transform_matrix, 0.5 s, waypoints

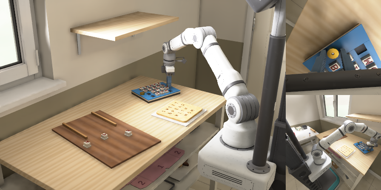R 629 -356 39, -1 1 -100, -64 77 1, 33. Base. Camera -370 1370 834, 52 -76 -40, -82 -57 0
matrix: -0.770 -0.638 -0.013 0.629 -0.638 0.770 0.008 -0.356 0.005 0.015 -1.000 0.039; gripper: 0.033
base: 0.000 0.000 0.000

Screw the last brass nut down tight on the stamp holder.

matrix: -0.535 -0.845 -0.016 0.629 -0.845 0.535 0.004 -0.356 0.006 0.016 -1.000 0.049
